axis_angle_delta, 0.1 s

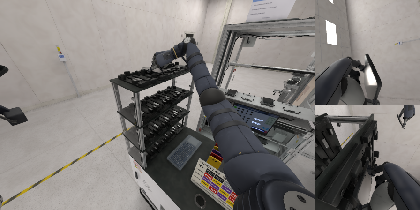R 711 -337 671, 77 17 -61, -22 98 0, 47, tips 15 5 125, 15 89 125, 6 45 63, -11 43 56, -22 42 51. L 560 240 776, 64 75 -18, -74 52 -43, 47, tips 15 -5 124, 16 -89 125, 6 -45 63, -10 -43 56, -22 -42 51. Base. Head -29 32. Camera 131 -43 822, 75 -41 -52, -48 -88 0

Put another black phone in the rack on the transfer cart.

right position: -0.2 0.0 -0.9; rotation: 0.38 -0.86 -0.33 0.1; gripper: 3.2; thumb: 0.1 2.7 -0.2; index: 0.1 -2.7 -0.3; middle: 0.0 0.0 0.0; ring: 0.0 0.0 0.0; little: 0.0 0.0 0.0
left position: -0.2 0.0 0.1; rotation: 0.17 -0.98 0.02 0.1; gripper: 3.2; thumb: 0.1 -2.9 -0.3; index: 0.2 2.5 -0.3; middle: 0.0 0.0 0.0; ring: 0.0 0.0 0.0; little: 0.0 0.0 0.0
base: 0.0 0.0 0.0
head: 0.1 0.0
